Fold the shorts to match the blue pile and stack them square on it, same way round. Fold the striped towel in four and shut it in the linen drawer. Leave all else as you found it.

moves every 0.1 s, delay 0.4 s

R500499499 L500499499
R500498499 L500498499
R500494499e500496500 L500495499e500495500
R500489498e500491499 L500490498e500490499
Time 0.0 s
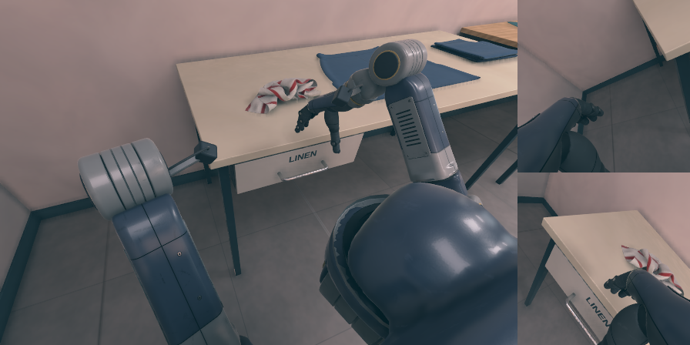C544 R534588371500600500434500575096t515488623i521606624m504606625r487607622l472604602e585591311 L449594315500600500566500425096t515512623i521394624m504394625r487393622l472396602e498596249 E459544

R500485498e500486499 L500485498e500486499
R500481499e500482499 L500482498e500482500
R500477499e500479501 L500478499e500479501
R500474499e500477502 L500474499e500476503
R500475499e500477502 L500474499e500477502
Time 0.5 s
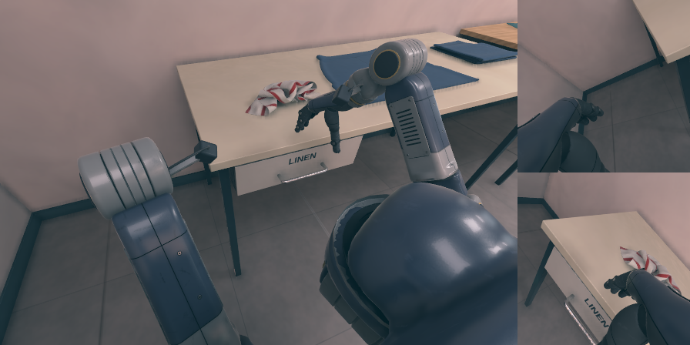C544 R534588371500600500434500575096t515488623i521606624m504606625r487607622l472604602e585591311 L449594315500600500566500425096t515512623i521394624m504394625r487393622l472396602e498596249 E459544

R500478498e500479500 L500478499e500479501
R500479498e500481500 L499480499e500480500
R500479498e500480500 L499480499e500480500
R499478499e500480500 L500478499e500479500
R499480499e500480499 L500480498e500480499
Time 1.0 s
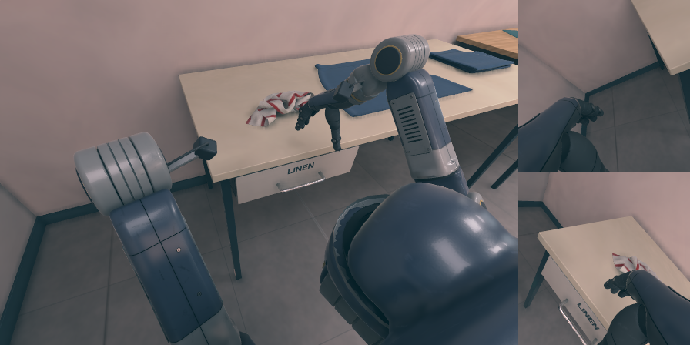C544 R534586371500600500434500575096t515488623i521606624m504606625r487607622l472604602e586590312 L449592315500600500566500425096t515512623i521394624m504394625r487393622l472396602e498595250 E459544

R500479499e500480499 L500479498e500480499
R500478498e500480500 L500478499e500479500
R500479498e500480500 L500479499e500479500
R500479499e500480500 L500479499e500480500
R500478499e500479500 L500478498e500479500
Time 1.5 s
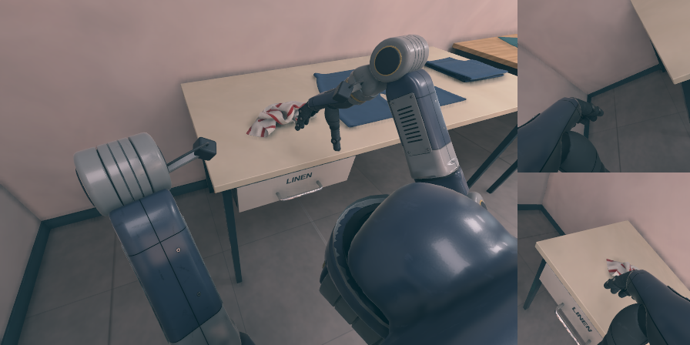C544 R534586371500600500434500575096t515488623i521606624m504606625r487607622l472604602e586590312 L449593315500600500566500425096t515512623i521394624m504394625r487393622l472396602e498595249 E459544

R500477498e500479500 L500478498e500479500
R500479498e500481500 L500480498e500480499
R500480499e500481500 L500480499e500480500
R500480499e500481500 L500480499e500480500
R500478498e500480500 L499479499e500480500
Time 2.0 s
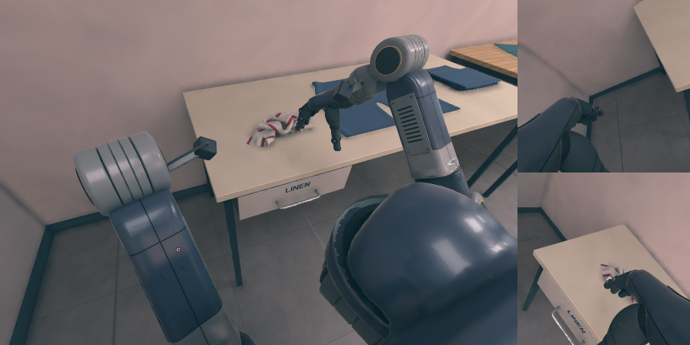C544 R534586371500600500434500575096t515488623i521606624m504606625r487607622l472604602e586590312 L449592315500600500566500425096t515512623i521394624m504394625r487393622l472396602e498594250 E459544

R499478498e500480500 L499479498e500480500
R499479498e500480500 L500479498e500480500
R500480499e500481500 L500480498e500480500
R500480499e500481500 L500481499e500481500
R500481498e500482499 L500482499e500482499
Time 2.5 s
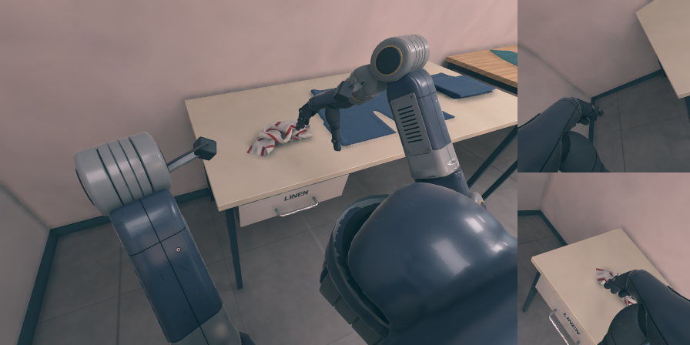C544 R534586371500600500434500575096t515488623i521606624m504606625r487607622l472604602e585590312 L449592315500600500566500425096t515512623i521394624m504394625r487393622l472396602e498594250 E459544

R500484498e499484498 L500484498e500483498
R500489498e499488497 L500488498e500487497
R500493498 L500493498
hold
L500499499
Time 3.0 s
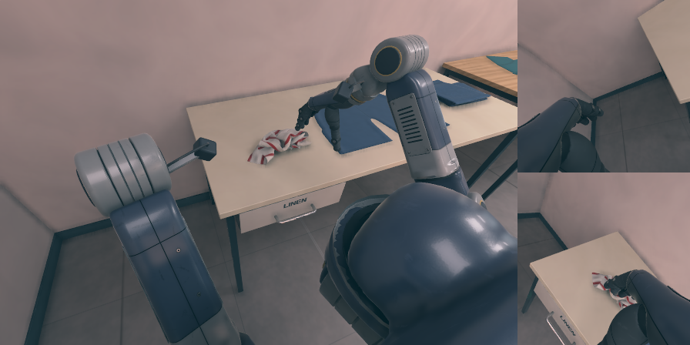C544 R534587371500600500434500575096t515488623i521606624m504606625r487607622l472604602e585591311 L449593315500600500566500425096t515512623i521394624m504394625r487393622l472396602e498595249 E459544

hold
hold
hold
E493500
E471498
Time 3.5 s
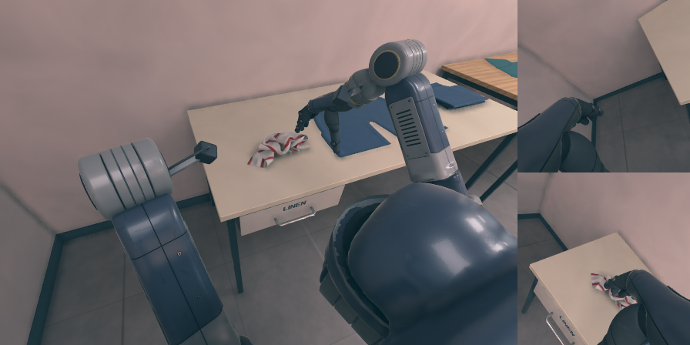C544 R534588371500600500434500575096t515488623i521606624m504606625r487607622l472604602e585591311 L449594315500600500566500425096t515512623i521394624m504394625r487393622l472396602e498596249 E459544

R500499499 E441496
E416494
E408493
E423494
E453497
hold
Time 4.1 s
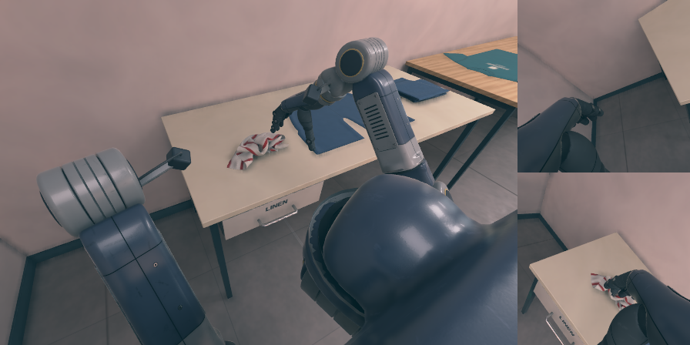C544 R504588375500600500421500561096t515488623i521606624m504606625r487607622l472604602e567592327 L433594303500600500579500439096t515512623i521394624m504394625r487393622l472396602e494596248 E448543

hold
hold
hold
hold
hold
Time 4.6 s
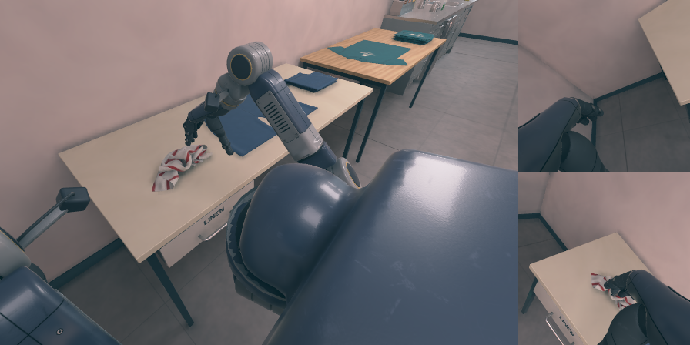C543 R465589372500600500407500538096t515488623i521606624m504606625r487607622l472604602e538592341 L416595283500600500593500462096t515512623i521394624m504394625r487393622l472396602e489596246 E432542

B500500498
B500500488
B500500472
B500500456
B500500444
B500500437
B500500434
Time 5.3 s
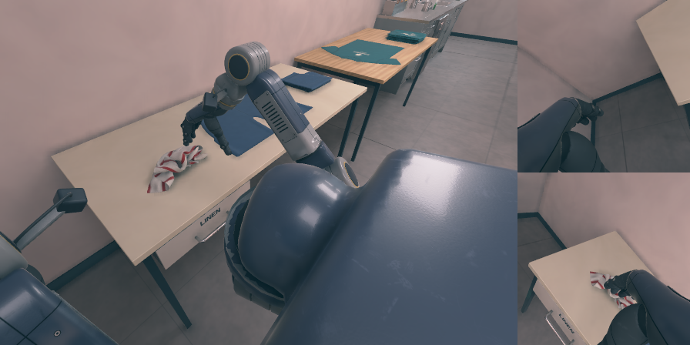C542 R465589372500600500407500537096t515488623i521606624m504606625r487607622l472604602e539592342 L416595283500600500593500463096t515512623i521394624m504394625r487393622l472396602e489596246 E432542

B500500437
B500500444
B500500456
L500500498 B500500472
B500500489
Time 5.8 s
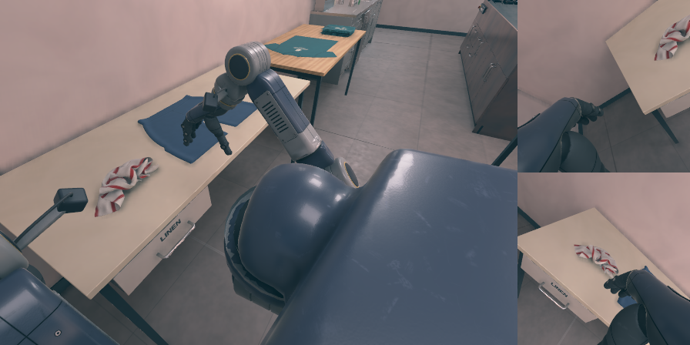C543 R465589372500600500407500537096t515488623i521606624m504606625r487607622l472604602e538592341 L415595283500600500593500463096t515512623i521394624m504394625r487393622l472396602e488596246 E432542

B500499498
B501496501
B502493501
B502490500
B503487499
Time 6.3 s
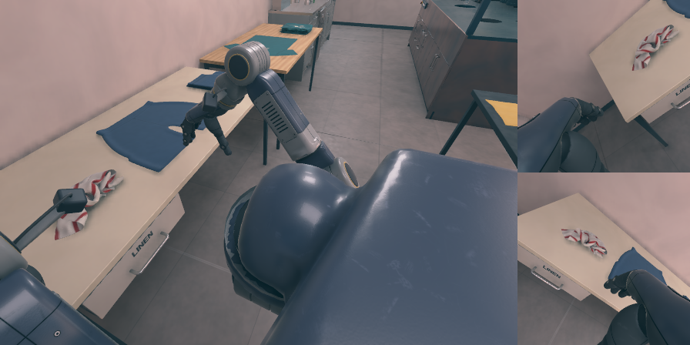C543 R465588372500600500407500537096t515488623i521606624m504606625r487607622l472604602e538592341 L415595283500600500593500463096t515512623i521394624m504394625r487393622l472396602e488596246 E432542

B504484500
B504481500
B505479500
B506477500
B506474500
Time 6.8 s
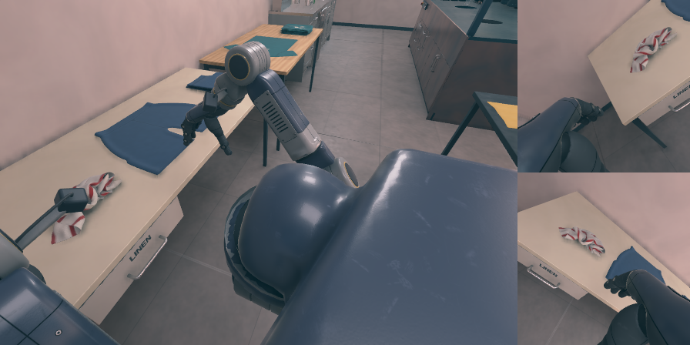C542 R465588372500600500407500537096t515488623i521606624m504606625r487607622l472604602e538592342 L415595283500600500593500463096t515512623i521394624m504394625r487393622l472396602e488596247 E432542

B506471500
B507468500
B508466500
B509464500
B509461500
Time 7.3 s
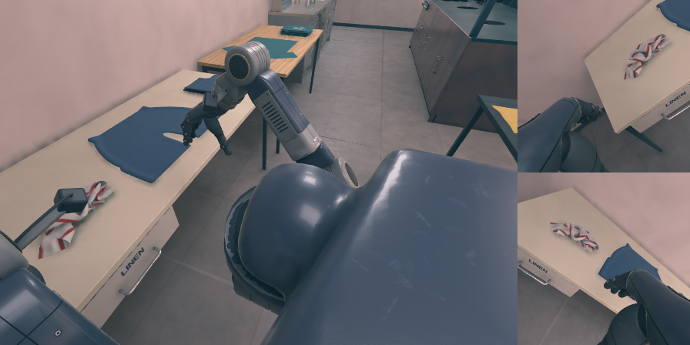C542 R465588372500600500407500537096t515488623i521606624m504606625r487607622l472604602e538592342 L416595283500600500593500463096t515512623i521394624m504394625r487393622l472396602e489596247 E432542

B510459499
B510457499
B510455500
B511453500
B512451500
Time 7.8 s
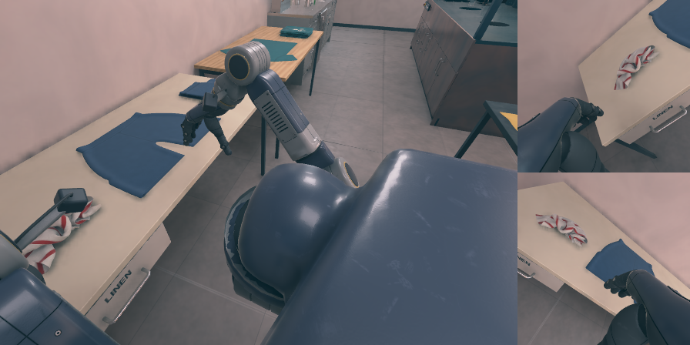C542 R465588372500600500407500537096t515488623i521606624m504606625r487607622l472604602e538592342 L415595283500600500593500463096t515512623i521394624m504394625r487393622l472396602e489596247 E432542

B512449500
B512448500
B512446499
B513445499
B513443500
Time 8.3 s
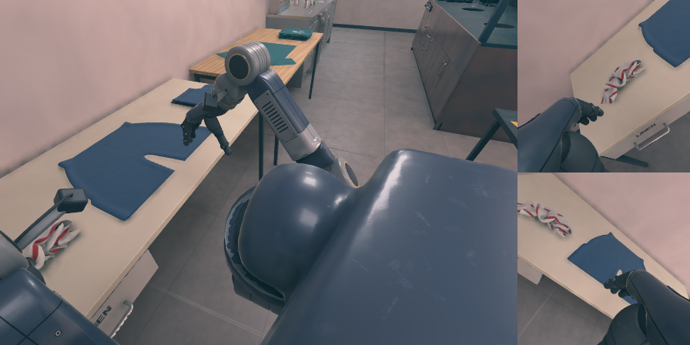C542 R465588372500600500407500537096t515488623i521606624m504606625r487607622l472604602e538592342 L415595283500600500593500463096t515512623i521394624m504394625r487393622l472396602e489596247 E432542

B514442500
B514441500
B514440500
B514439500
B514439499
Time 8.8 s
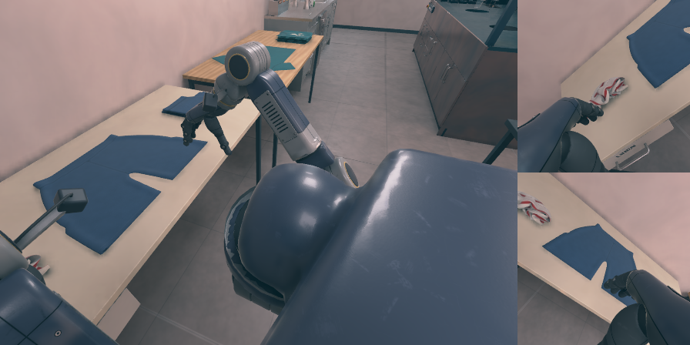C542 R465588372500600500407500537096t515488623i521606624m504606625r487607622l472604602e538592342 L415595283500600500593500463096t515512623i521394624m504394625r487393622l472396602e489596246 E432542

B514438499
B515437500
B515437500
B515437500
B515437500
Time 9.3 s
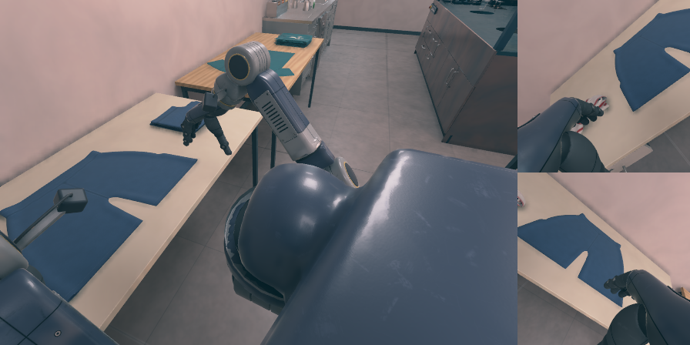C543 R465588372500600500407500537096t515488623i521606624m504606625r487607622l472604602e538592341 L415595283500600500593500463096t515512623i521394624m504394625r487393622l472396602e489596246 E432542

B515437500
B514437499
B514438499
B514438500
B514439500
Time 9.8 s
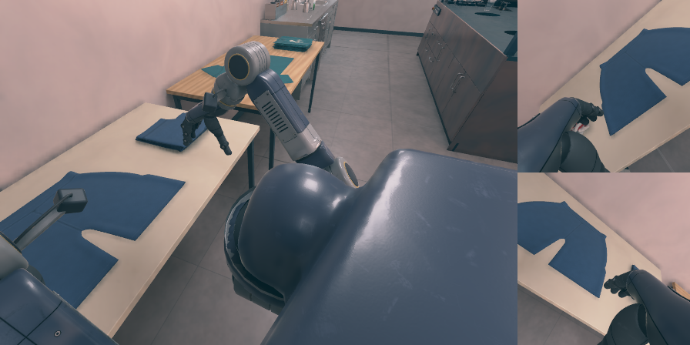C543 R465589372500600500407500537096t515488623i521606624m504606625r487607622l472604602e538592341 L415595283500600500593500463096t515512623i521394624m504394625r487393622l472396602e489596246 E432542

B514439500
B514440500
B514441500
B514442499
B513443499
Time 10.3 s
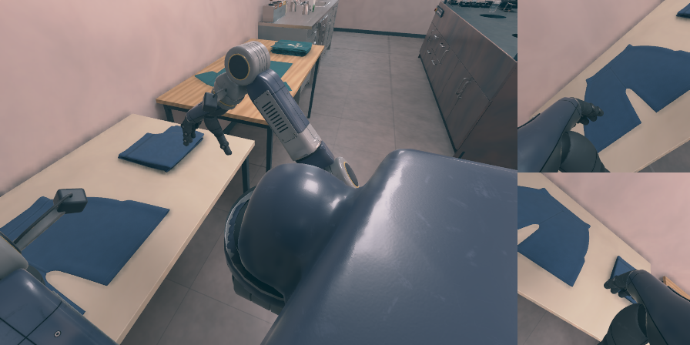C543 R465588372500600500407500537096t515488623i521606624m504606625r487607622l472604602e538592341 L415595283500600500593500463096t515512623i521394624m504394625r487393622l472396602e489596246 E432542

B513445500
B513447500
B512448500
B512449500
B511451500
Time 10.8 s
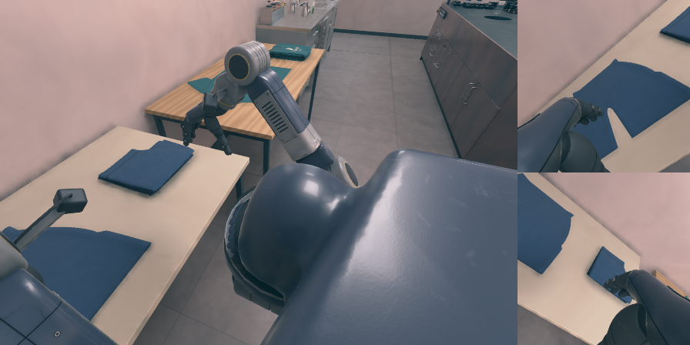C543 R465589372500600500407500537096t515488623i521606624m504606625r487607622l472604602e538592341 L415595283500600500593500463096t515512623i521394624m504394625r487393622l472396602e489596246 E432542

B511453499
B510455500
B510457500
B510459500
B509461499
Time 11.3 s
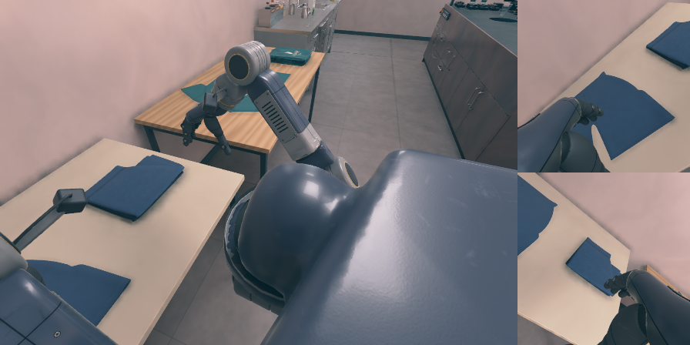C543 R465589372500600500407500537096t515488623i521606624m504606625r487607622l472604602e538592341 L415595283500600500593500463096t515512623i521394624m504394625r487393622l472396602e489596246 E432542

B508464500
B508467500
B508469500
B507471500
B506473500
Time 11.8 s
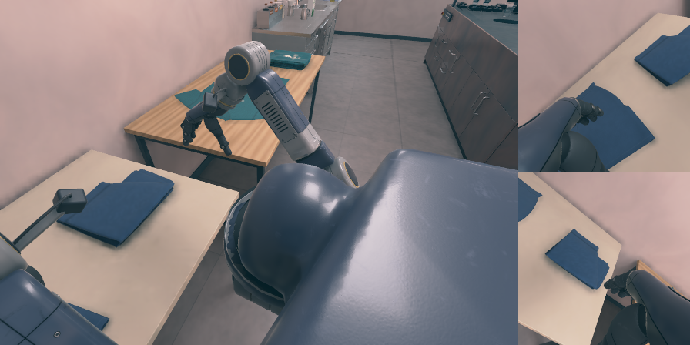C543 R465589371500600500407500537096t515488623i521606624m504606625r487607622l472604602e538592341 L415595283500600500593500463096t515512623i521394624m504394625r487393622l472396602e489596246 E432542

B505476500
B505479500
B504482500
B504485500
B503488500
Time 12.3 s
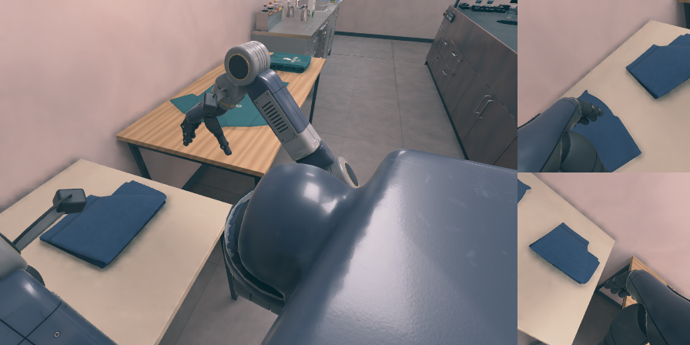C543 R465589371500600500407500537096t515488623i521606624m504606625r487607622l472604602e538592341 L415595283500600500593500463096t515512623i521394624m504394625r487393622l472396602e489596246 E432542

B502490500
B501493500
B501496500
hold
hold
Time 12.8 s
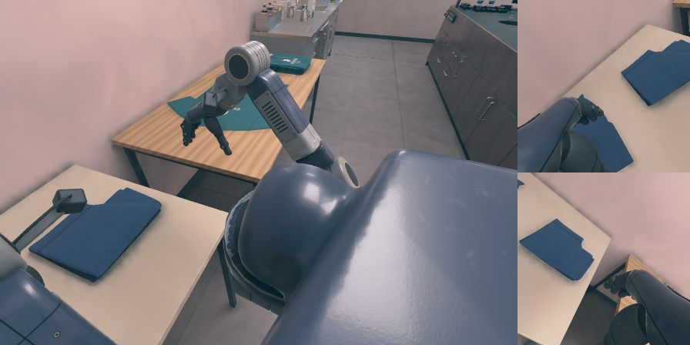C543 R465589371500600500407500537096t515488623i521606624m504606625r487607622l472604602e538592341 L415595283500600500593500463096t515512623i521394624m504394625r487393622l472396602e489596246 E432542

L498500489
L497501480
L496501475
L495501473
L494501470
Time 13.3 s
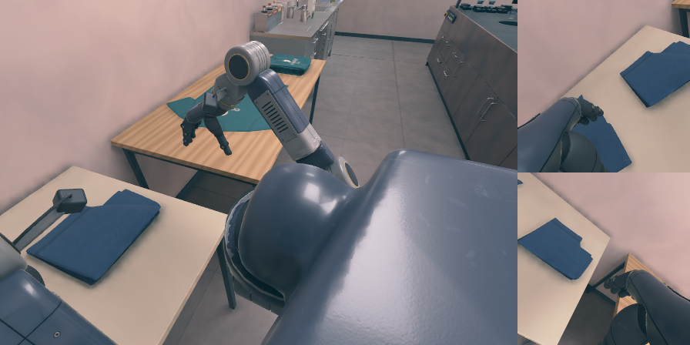C543 R465588372500600500407500537096t515488623i521606624m504606625r487607622l472604602e538592341 L415595281500600500593500463096t515512623i521394624m504394625r487393622l472396602e489597246 E432542

L494501468
L494502466e497502500
L493502463e497500501
L493501461e500493504
L492501459e501488507
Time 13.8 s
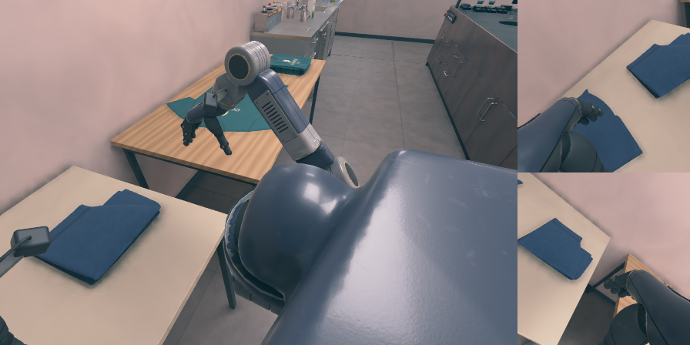C543 R465588372500600500407500537096t515488623i521606624m504606625r487607622l472604602e538592341 L412596267500600500593500463096t515512623i521394624m504394625r487393622l472396602e487600245 E432542

L492502458e500482510
L491502456e492484511
L491502455e487481513
L491502454e480476514
L490502453500499500500e474470516
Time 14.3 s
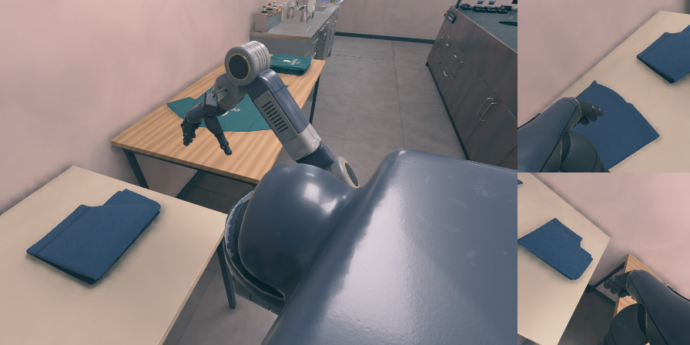C543 R465588372500600500407500537096t515488623i521606624m504606625r487607622l472604602e538592342 L408597246500600500593500463096t515512623i521394624m504394625r487393622l472396602e486595248 E432542

L490503452e464467515
L491503451e455463512
L491502451e447460507
L490502451e442455500
L490503451e439451490
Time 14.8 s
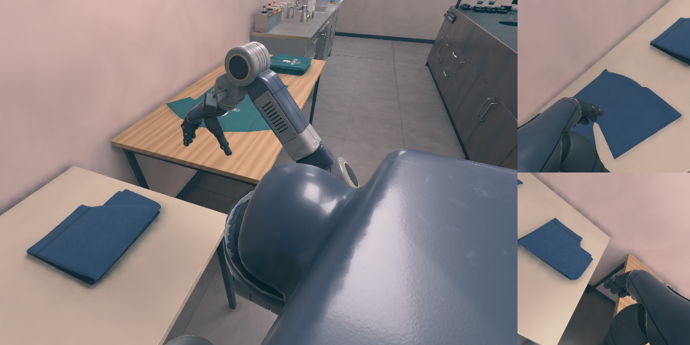C542 R465589372500600500407500537096t515488623i521606624m504606625r487607622l472604602e538592341 L402598221500600501593500464096t515512623i521394624m504394625r487393622l472396602e472580256 E432542

L491503452e439458482
L491502453e441464473
L491502454e445469466
L492502455e450478463
L492502456
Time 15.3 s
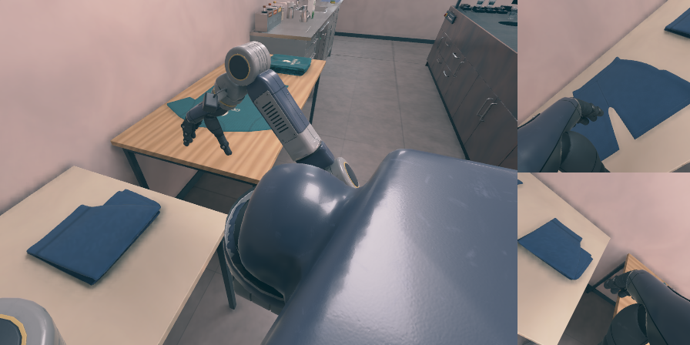C542 R465589372500600500407500537096t515488623i521606624m504606625r487607622l472604602e539592341 L397600195500600501593500464096t515512623i521394624m504394625r487393622l472396602e439556253 E432542

L492502458e461494460
L493502460e470486461
L493502463e477484462
L494502465e480492465
L494502467e482499468
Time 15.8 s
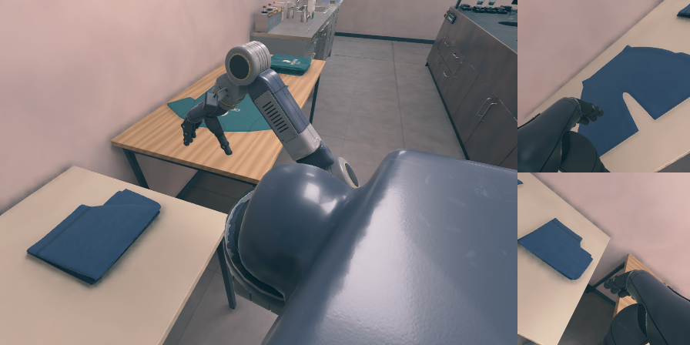C542 R465588372500600500407500537096t515488623i521606624m504606625r487607622l472604602e539592342 L392601171500600500593500463096t515512623i521394624m504394625r487393622l472396602e412545231 E432542

L494502470
L495501472
L496501475
L497501478
L498501487
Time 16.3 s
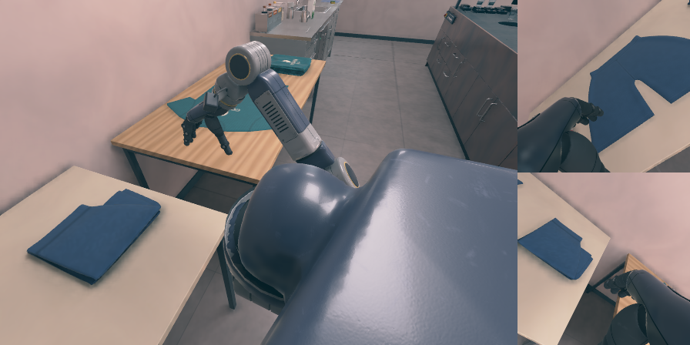C542 R465589372500600500407500537096t515488623i521606624m504606625r487607622l472604602e539592342 L388603153500600500593500463096t515512623i521394624m504394625r487393622l472396602e401541212 E432542

hold
L501500499500499500500
hold
E501500
E514501
